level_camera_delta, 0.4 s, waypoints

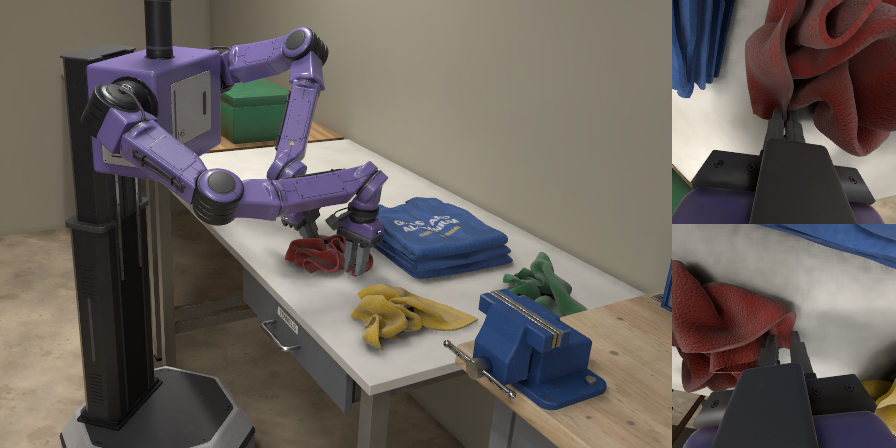R 78 730 1572, -7 100 5, 79 9 -61, 20. L -27 719 1704, 29 90 33, -59 44 -68, 7. Base. Camera 1546, 2 37 93, 100 -5 0

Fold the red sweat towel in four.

R496503502500500501491 L500500500500500500501 B500500500
